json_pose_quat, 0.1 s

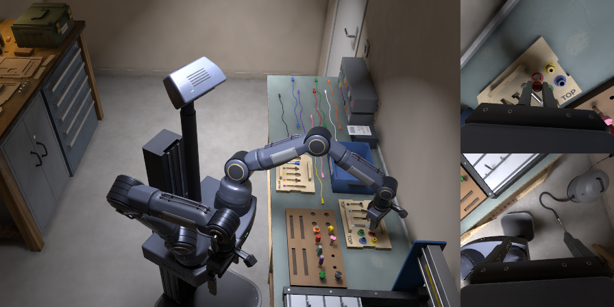R 312 -318 358, 0 0 -100, 0 -100 0, 110. L 611 350 66, 0 0 -100, -28 -96 0, 20. Base. Camera 686 -892 1426, -39 64 -66, 85 52 0
{"right": {"position": [0.312, -0.318, 0.358], "rotation": [0.000, -1.000, 0.000, 0.001], "gripper": 0.110}, "left": {"position": [0.611, 0.350, 0.066], "rotation": [0.002, 0.990, -0.144, 0.001], "gripper": 0.020}, "base": [0.000, 0.000, 0.000]}

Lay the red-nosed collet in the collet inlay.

{"left": {"position": [0.611, 0.350, 0.053], "gripper": 0.015}}
